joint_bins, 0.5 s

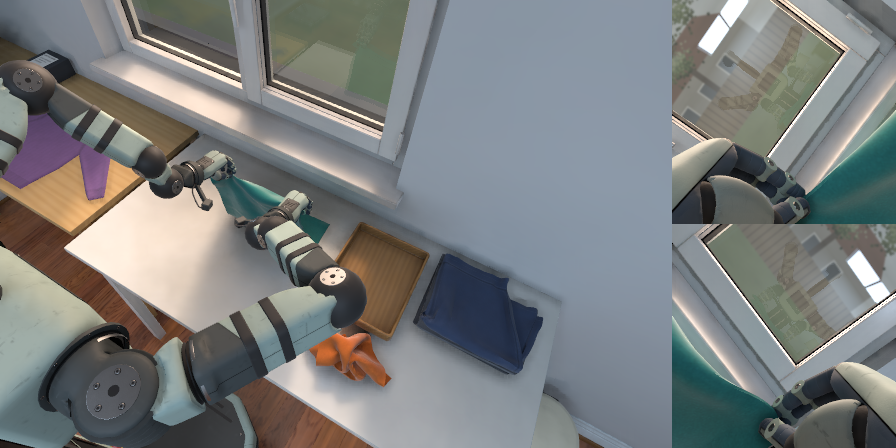R joints 94 36 66 107 24 60 -51, 606 -114 250, 48 0 -88, 88 5 48, 0, tips 18 40 101, 19 52 107, 8 49 106, -11 42 103. L joints 115 17 41 109 36 55 -11, 597 105 264, 48 2 -88, -88 5 -48, 0, tips 17 -38 102, 19 -51 106, 7 -44 104, -10 -41 103. Torso joints 842. Base. Camera 86 -461 1028, 55 25 -80, 50 -86 7

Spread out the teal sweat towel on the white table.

127 129 116 137 114 137 125 0 128 128 128 128 128 128 128 128 128 128 128 128 121 127 128 135 135 140 136 0 128 128 128 128 128 128 128 128 128 128 128 128 128 128 128 128
